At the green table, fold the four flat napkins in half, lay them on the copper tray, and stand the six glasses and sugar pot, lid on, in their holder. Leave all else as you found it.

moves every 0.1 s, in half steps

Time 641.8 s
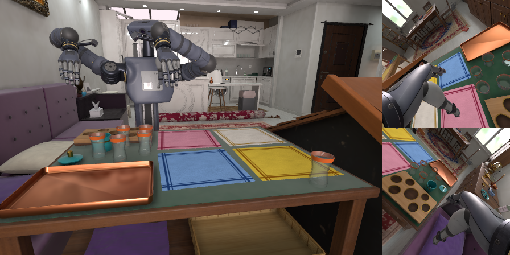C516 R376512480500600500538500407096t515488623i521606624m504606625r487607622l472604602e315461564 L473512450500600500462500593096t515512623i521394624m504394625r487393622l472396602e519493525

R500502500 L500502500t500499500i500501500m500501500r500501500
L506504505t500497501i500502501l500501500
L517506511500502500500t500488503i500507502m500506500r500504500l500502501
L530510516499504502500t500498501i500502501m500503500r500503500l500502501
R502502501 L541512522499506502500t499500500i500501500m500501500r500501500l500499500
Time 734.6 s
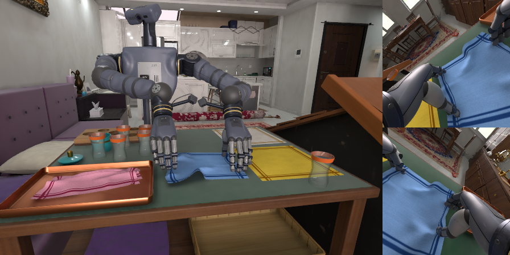C516 R484567397507600499511498401062t515508624i521585625m504585625r488586622l473588609e411509466 L529570402493600497488502599096t515513623i521395624m504393625r487393622l472395602e560526502

L500506500
R505502497 L500502500
R505502497 L500498500
R505502497 L500494500
R505500497 L500490500t500501500
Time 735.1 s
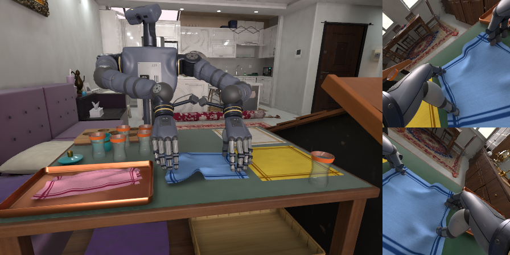C516 R485567396507600499511498401062t515508624i521585625m504585625r488586622l473588609e413509467 L529569402493600498488501599096t515510624i521395624m504394625r487393622l472395602e560525502

R505500497499500502500 L500490500
R505502497 L501492498t500496501i500504501m500504500r500504500l500503502
R505504497 L503492500500500503500t500492501i500512501m500512500r500512500l500509505
R504506498502500501500 L504494501501500506500t500488501i500512501m500512500
R503508500 L507496501501500506500t500488500i500509499m500512500r500511500l500509504
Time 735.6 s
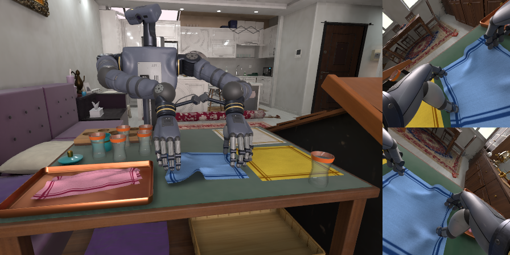C516 R487567395506600499511498401062t515508624i521585625m504585625r488586622l473588609e416509468 L529566402490600498488501599082t515503625i521406626m504404625r487403622l472403606e560524502

R503508500499500502500 L507498501501502506500t500490500i500508499m500512500r500511500l501510503
R501506498 L504500501499502504500t500489500i500510500m500512500r500511500l501510502
R500506500 L503500500t500488500i500512500m500512500r500511500l500512501
R500504500 Lt500490500i500512500m500510500r500511500l500511500
Lt500492500i500505500m500505500r500505500l500505500
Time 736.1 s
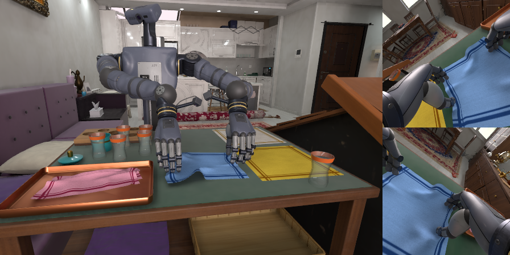C516 R487568395505600498511498401062t515508624i521585625m504585625r488586622l473588609e418509469 L531565402487599498489501599048t515485625i521422626m504422625r487420622l473420609e561524503

L500502500t500498500i500504500m500504500r500505500l500503500
Lt500497500
Lt501493499i500506499m500503499
R500504500 Lt501495499i500503499
Lt500501500i500499500m500499500
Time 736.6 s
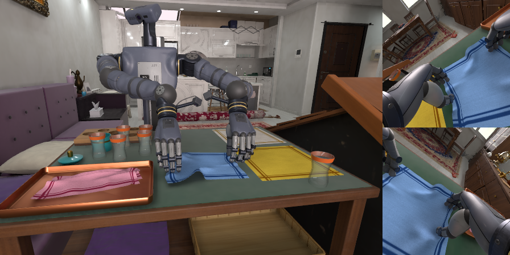C516 R487568395505600498511498401062t515508624i521585625m504585625r488586622l473588609e418510469 L531565402487599498489501599036t515478624i521428625m504427625r487425622l473423609e561524503

R500504500
R500504500
R500506500 Lt500501500
hold
hold
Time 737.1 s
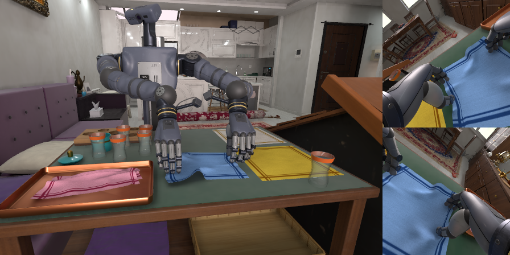C516 R487569395505600498511498401062t515508624i521585625m504585625r488586622l473588609e418510469 L531565402487599498489501599040t515481624i521426625m504425625r487425622l473423609e561524503

R500504500
hold
R500504500
R500506500
Rt500501500r500496500l500496500
Rt500506500i500497500m500499500r500494500l500493500
Rt500509500i500496500m500498500l500495500
R500508500r500497500
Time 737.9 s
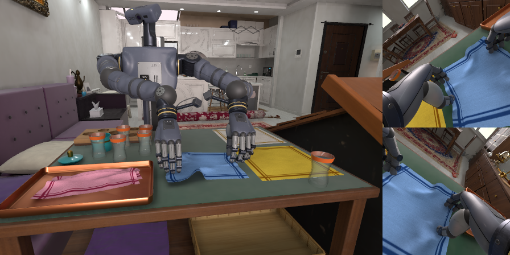C516 R487569395505600499512498401057t515512624i521582625m504584625r488581622l473582609e418510469 L531565402488599498489501599040t515481624i521426625m504425625r487425622l473423609e561524503

Rt501508500i500497500m500497500r500497500l500498500
R500506497t501506500m500497500
Rt501506500i500498500m500497500r500497499l500497500
R500508497500500500500t500506500i500498500m500497500r500497499l500497500
Rt500504500
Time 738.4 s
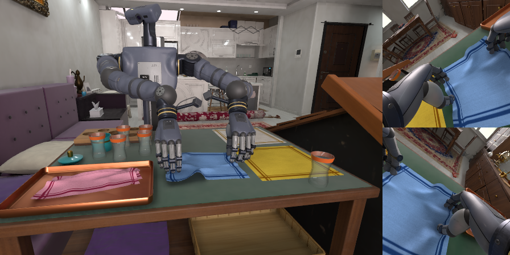C516 R487569395505600499512498401050t515515624i521579625m504581625r488576621l473578609e418510469 L531565402488599498489501599040t515481624i521426625m504425625r487425622l473423609e561524503

R498506499r500498500l500498500
Ri500499500m500498500r500498500l500498500
Rt500502500
R498508499
Rt500501500r500501500l500501500
R498506499t500499500i500501500r500503500l500503500
Rr500505500l500505500
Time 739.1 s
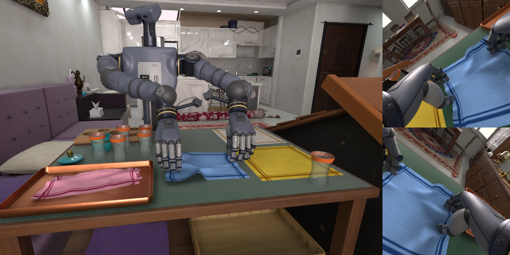C516 R487569395505600499512498401048t515516624i521578625m504579625r488576621l473578609e418510469 L531565402487599498489501599040t515481624i521426625m504425625r487425622l473423609e561524503

hold
R498508499
hold
hold
hold
Rt499499500
R498506499
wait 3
Rr500497500l500497500
Rt500505500i500497500m500499500r500494500l500494500
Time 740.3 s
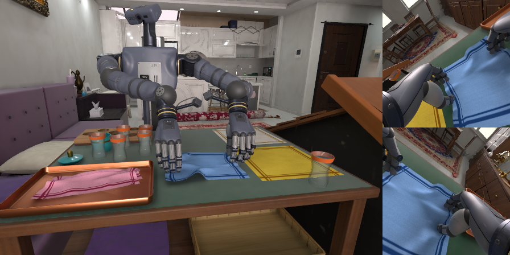C516 R487569395505600499512498401049t515515624i521579625m504579625r488579621l473581609e418510469 L531565402487599498489501599040t515481624i521426625m504425625r487425622l473423609e561524503

Rt500508500i500496500m500498500
R498508499
Rt500508499i500497499m500497499r500497500l499498500
Rt500508499i500497500m500497500r500497500l499497500
R500506497i500497500m500497500
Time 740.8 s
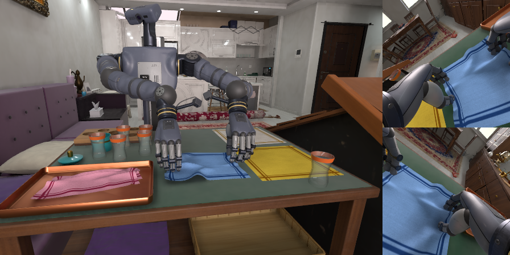C516 R487569395505600499512499401038t515521624i521573625m504575625r488571621l472573609e418510469 L531565402488599498489501599040t515481624i521426625m504425625r487425622l473423609e561524503

Rr500498500l500498500
Rt500504500i500497500m500497500r500497500l500497500
R500506500m500497500
Rr500497500l500497500
R498508499m500498500r500497500l500497500
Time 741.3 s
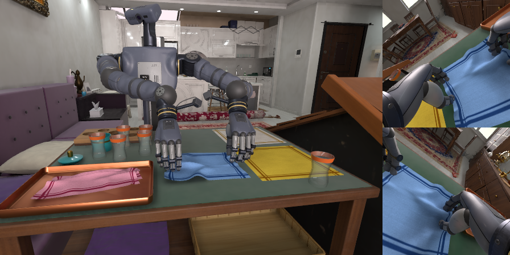C516 R487569395505600499512498401030t515525624i521570625m504572625r488567621l472570609e418510469 L530565402488599498489501599040t515481624i521426625m504425625r487425622l473423609e561524503

Rt500501500
Rt500501500r500500501l501500500
R498506499t500499500r500503500l500503500
Rt500498500i500501500r500505500l500505500
Rt500499500r500501500l500501500
Rt500504500i500498500r500497500l500496500
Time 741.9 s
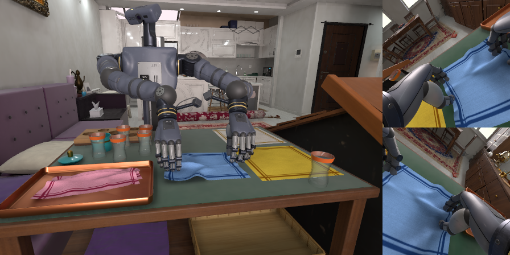C516 R487569395505600499512498401031t515525624i521570625m504571625r488570621l473572609e418510469 L531565402487599498489501599040t515481624i521426625m504425625r487425622l473423609e561524503

R498508499t500507499i500496499m500499500
hold
Rm500498500r500498500
Ri500499500
R500506500t500502500l500499500
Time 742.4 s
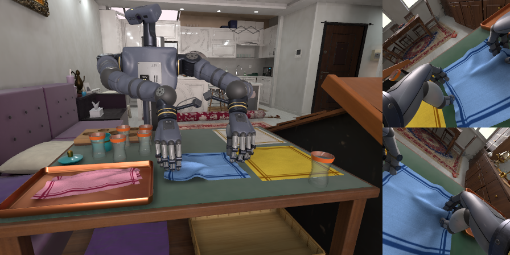C516 R487569395505600499512498401021t515532623i521566624m504569625r488565621l473567609e418510469 L531565402488599498489501599040t515481624i521426625m504425625r487425622l473423609e561524503

Ri500499500
Rt500502500i500499500m500499500r500499500l500499500
Ri500498500m500498500l500499500
R499508502r500499500l500499500
Rt500502500r500499500l500499500
Ri500499500m500498500r500499500l500499500
Rm500498500r500499500l500499500
Ri500499500m500498500r500498500l500498500
Rt500502499i500499500m500498500
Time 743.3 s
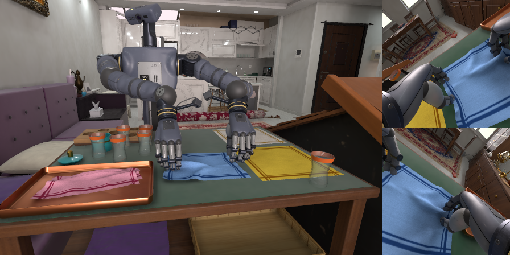C516 R487569395505600499512498401016t515534623i521563624m504567624r488562621l473564609e418510469 L531565402488599498489501599040t515481624i521426625m504425625r487425622l473423609e561524503

hold
Ri500499500m500498500
hold
Rt500502500i500499500
R500506500t500505499i500497499m500497500
hold
Ri500498500r500499500l500499500
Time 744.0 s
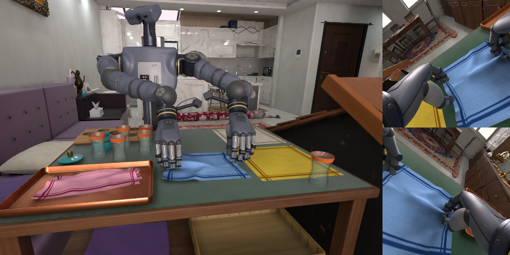C516 R487570394505600498512498401008t516539622i521560624m504565624r488561621l473563609e418510469 L531565402487599498489501599040t515481624i521426625m504425625r487425622l473423609e561524503

Rt500502500i500499500m500498500
Rt501508497i500495499m500496499r500498500l500498500
Rt501509497i500494498m500496499
Rt501508497m500496500l500498500
Ri500495499m500497500r500499500
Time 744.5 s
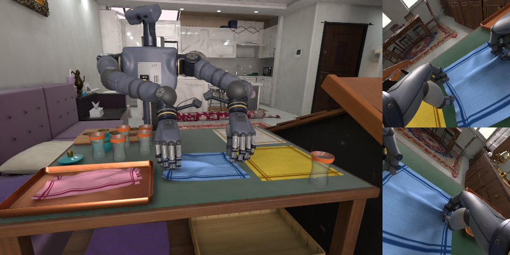C516 R487570395505600499512498401000t516544620i521558623m504561623r488559621l473561609e418510469 L531565402487599498489501599040t515481624i521426625m504425625r487425622l473423609e561524503

Rt501507497r500498500
Rt501507497i500494498m500498499l500499500
Rt501508497i500493498m500498500l500498500
Rr500499500
R500506500i499493498
Rt501508497m500498500r500498500
Ri499492498l499499500
Rt501509497
Rm500499500l500498500
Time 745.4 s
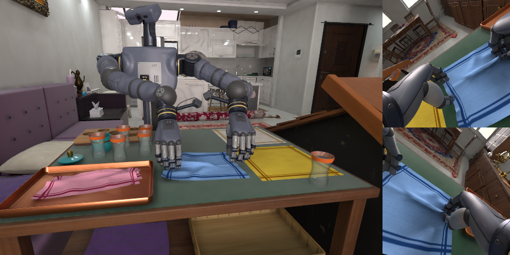C516 R487570395506600498512498401000t516545621i521557625m504556623r488555621l472558609e418510469 L531565402488599498489501599040t515481624i521426625m504425625r487425622l473423609e561524503

R499506502t501510496i500491497m500499500r500499500
Rm500498500
R500506500t501510496r500498500l500499500
hold
Ri499490497
Rt501511496m500498499l500499500
R500502500
R500500500i499489496r500499500
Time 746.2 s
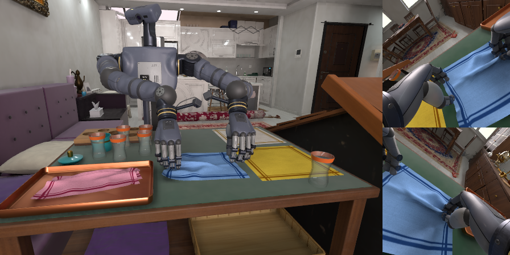C516 R487569395505600499512498401000t516545622i521558625m504555624r488553621l473555609e418510469 L531565402488599498489501599040t515481624i521426625m504425625r487425622l473423609e561524503

R500498500l500499500
R500492500t501512495m500497499
R500486500
R500486500
R500488500
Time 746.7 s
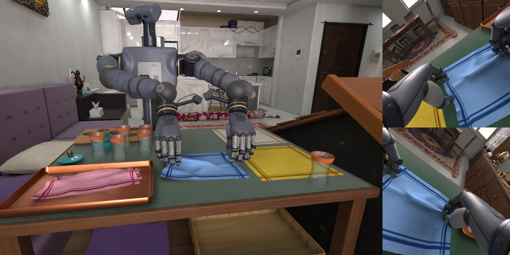C516 R487566395505600499512498401000t516546622i521558625m504555624r488552621l473554609e417509468 L531565402487599498489501599040t515481624i521426625m504425625r487425622l473423609e561524503

R500490500
R500492500
R500496500
hold
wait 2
R500502500500500497500
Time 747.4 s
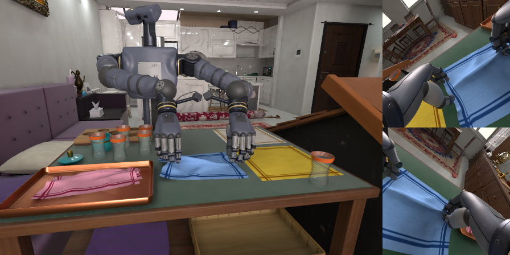C516 R487565395505600499512498401000t516546622i521558625m504555624r488552621l473554609e417508468 L531565402487599498489501599040t515481624i521426625m504425625r487425622l473423609e561524503

R500502500501500496500 L497502500
R498502499501500493500 L493502499501498498500
R497502500500500490500 L491504498500498497500
R496502499502500488500 L491504498499500494500
R497502500503500487500 L490504500499500494500
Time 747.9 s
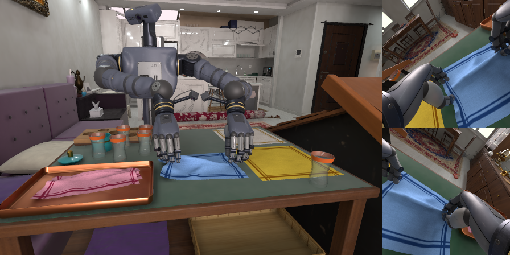C516 R487564395512599499511498401000t516546622i521558625m504555624r488552621l473554609e412509467 L529566401489599497488501599040t515481624i521426625m504425625r487425622l473423609e560524502

R497502500501498486500 L490502500499500494500
R498502499501498486500 L490504500501500496500
R498502499502500488500 L491506498501500496500
R497502500501500493500 L493508499
R500502500501500496500 L496510499500500497500
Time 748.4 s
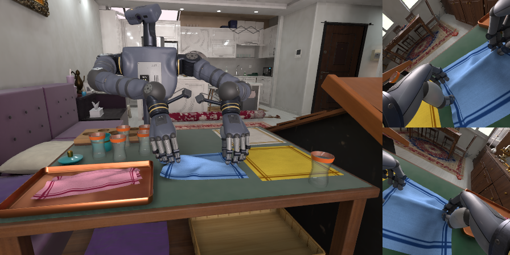C516 R487564395524597501512498401000t516546622i521558625m504555624r488552621l473554609e406511465 L527567401494600498488501599040t515481624i521426625m504425625r487425622l473423609e559525501

L496510499
L497510500500500497500
R499502502 L497508500
L497506500
hold
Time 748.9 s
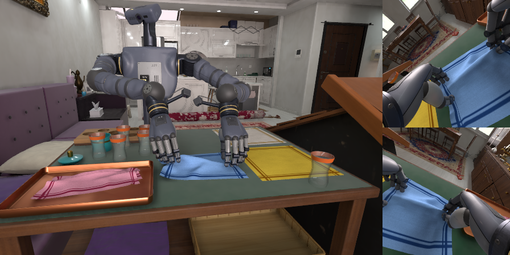C516 R487564395525597501512498401000t516546622i521558625m504555624r488552621l473554609e406511465 L526568401496600498488502599040t515481624i521426625m504425625r487425622l473423609e558526501

hold
hold
hold
L500506500
L500508500
L500508500
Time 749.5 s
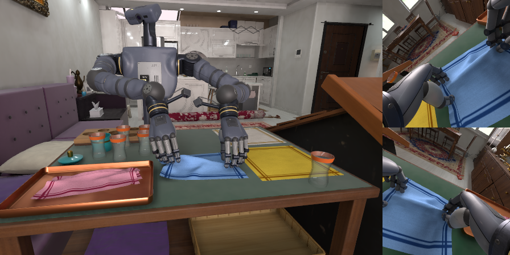C516 R487564395525597501512498401000t516546622i521558625m504555624r488552621l473554609e406511465 L526569401496600498488502599040t515481624i521426625m504425625r487425622l473423609e558526501

L500508500
L500510500
hold
L500512500
hold
L500510500
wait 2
Lt501497500i500501500r500506500l500506500
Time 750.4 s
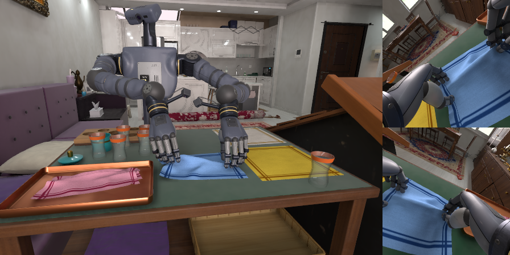C516 R487564395525597501512498401000t516546622i521558625m504555624r488552621l473554609e406511465 L526569401496600498488502599040t514481624i521426625m504425625r487425622l473423609e558526500

Lt501493500i500503500m500502500
Lt501492499i500504499
Ll500502500
Lt501492499i500503500m500502500r500502500l500502500
hold
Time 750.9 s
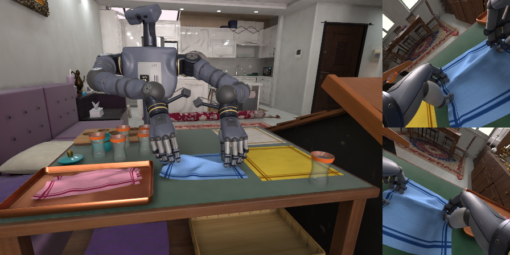C516 R487564395525597501512498401000t516546622i521558625m504555624r488552621l473554609e406511465 L526569401496600498489502599031t515475624i521431625m504428625r487432622l472430609e558526500

Lr500502500l500502500
L502510501t501495500i500502500m500503500r500502500l500502500
Li500502500r500502500l500502500
L500512500m500503500r500502500l500502500
Lt500495499i500503500m500503500r500503500l500503500
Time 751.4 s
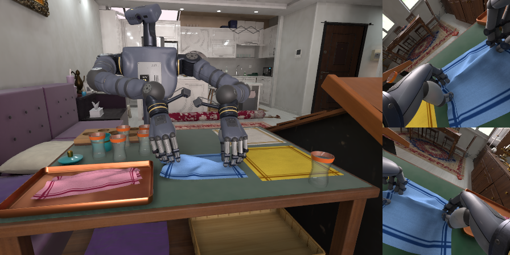C516 R487564395525597501512498401000t516546622i521558625m504555624r488552621l473554609e406511465 L526569401496600498488502599026t515473624i521433625m504431625r487435622l472433609e558526501

hold
L501510498r500502500l500502500
Lt500498500r500502500l500502500
L502510501t500496500i500501500m500502500
Li500502500
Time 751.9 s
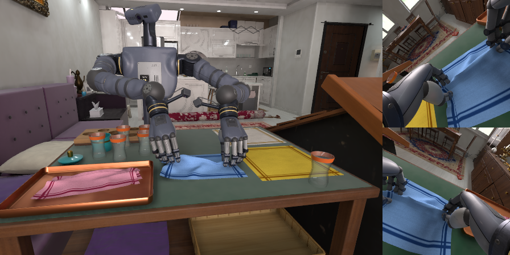C516 R487564395525597501512498401000t516546622i521558625m504555624r488552621l473554609e406511465 L526569401496600497489502599020t515470624i521436625m504433625r487438622l472436609e558526501

Lm500502500r500501500l500501500
L500512500m500502500r500502500l500502500
Lt500496499i500502500m500503500l500502500
Lt501495499r500502500l500502500
hold
Lt500498500r500502500l500501500
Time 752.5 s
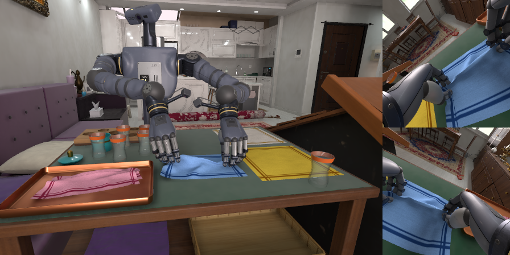C516 R487564395525597501512498401000t516546622i521558625m504555624r488552621l473554609e406511465 L526569401496600497489502599012t515465623i521439625m504437625r488441622l472439609e558526501

L502510501t500501500l500501500
hold
Lt500502501i500499500l500501500
hold
Lt500502501
hold
Lr500501500
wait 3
Lt500499500i500502500m500501500
Lt500495499i500504499m500502500
hold
L502508501t500496499m500502500l500501500
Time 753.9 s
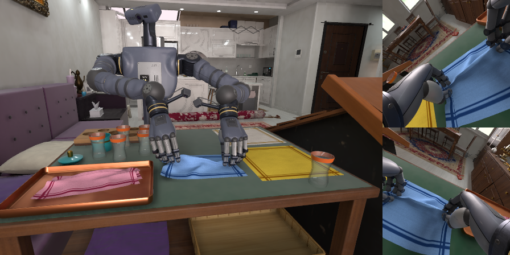C516 R487564395525597501512498401000t516546622i521558625m504555624r488552621l473554609e406511465 L526569401496600497489502599008t516462623i521442624m504438625r488443622l472440609e558526501

Lt501493498i500503499m500504499r500501500
L500510503t501488495i499506498m500505499l500501500
Lt501489496i499506498m500505499l500501500
Lt501493498
Lt501491497i500506498r500501500l501501500
